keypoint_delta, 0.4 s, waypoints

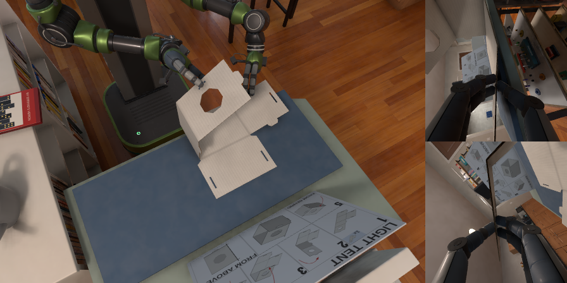R -26 634 463, 62 -11 -78, 49 83 26, 0, tips 0 -7 144, 12 6 146, -12 6 146. L 131 795 549, -18 18 -97, 25 96 14, 0, tips 0 6 144, 12 -7 146, -12 -6 146. Base. Camera 826, 1 91 42, 100 -1 0

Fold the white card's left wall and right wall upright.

R508527504516519508501525501t500522487i500483491m500483491 L462430479548565526532577517t500480488i500519490m500518490 B500500500
